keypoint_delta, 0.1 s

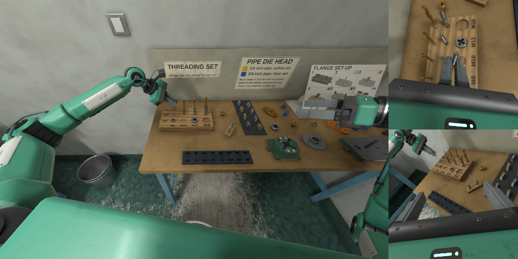R 334 241 311, -68 41 60, 72 22 66, 110. L -98 386 541, 67 72 18, -8 31 -95, 7. Base. Head 9 47. Camera 1411, 0 73 68, 100 0 0

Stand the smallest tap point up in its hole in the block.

R500500500 L475525528524473516514481505 B500500500
